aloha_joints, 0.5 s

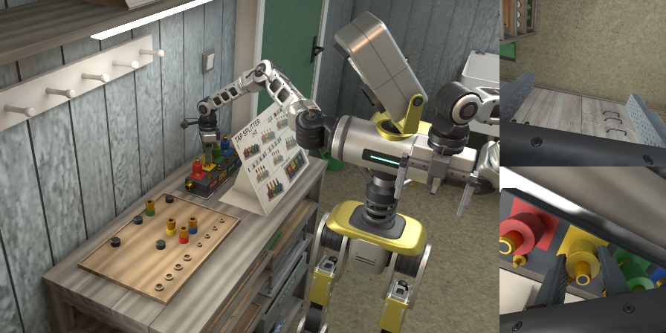R joints 71 134 -131 65 134 -51 140, -156 -678 903, 0 0 -100, -77 -64 0, 35. L joints 152 27 -121 89 -38 97 -131, 381 135 1311, 0 0 -100, 0 100 0, 110. Torso joints 478. Base. Camera 1292 154 1857, -78 -35 -51, -44 90 6
[2.654, 0.475, -2.106, 1.545, -0.662, 1.698, -2.279, 1.00, 1.243, 2.344, -2.287, 1.142, 2.336, -0.890, 2.446, 0.32, 0.478, 0.000, 0.000, 0.000]

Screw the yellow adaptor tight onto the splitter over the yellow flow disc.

[2.655, 0.476, -2.106, 1.546, -0.662, 1.698, -2.279, 1.00, 1.211, 2.335, -2.301, 1.159, 2.371, -0.861, 2.620, 0.24, 0.478, 0.000, 0.000, 0.000]
